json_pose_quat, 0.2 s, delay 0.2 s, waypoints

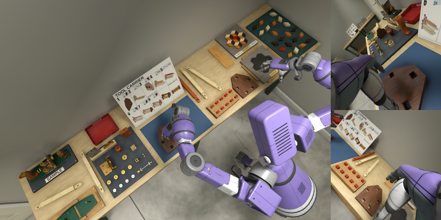R 318 -406 290, 0 0 -100, 100 0 0, 96, tips 15 -12 123, 21 106 124, 4 106 125, -13 107 122. L 604 166 81, -14 3 -99, -29 -96 1, 61, tips 15 4 124, 15 -99 126, 6 -44 74, -10 -40 67. Base. Camera 344 386 1349, 28 -24 -93, -79 -61 -8
{"right": {"position": [0.318, -0.406, 0.290], "rotation": [0.000, 0.707, 0.707, 0.000], "gripper": 0.096, "thumb": [0.015, -0.012, 0.123], "index": [0.021, 0.106, 0.124], "middle": [0.004, 0.106, 0.125], "ring": [-0.013, 0.107, 0.122]}, "left": {"position": [0.604, 0.166, 0.081], "rotation": [0.006, -0.987, 0.145, 0.070], "gripper": 0.061, "thumb": [0.015, 0.004, 0.124], "index": [0.015, -0.099, 0.126], "middle": [0.006, -0.044, 0.074], "ring": [-0.010, -0.040, 0.067]}, "base": [0.000, 0.000, 0.000]}

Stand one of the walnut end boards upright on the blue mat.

{"right": {"position": [0.317, -0.406, 0.290], "rotation": [0.000, 0.707, 0.707, 0.001]}, "left": {"position": [0.608, 0.168, 0.054], "rotation": [0.007, -0.989, 0.127, 0.070], "gripper": 0.060, "thumb": [0.015, 0.005, 0.125]}, "base": [0.000, -0.001, 0.000]}
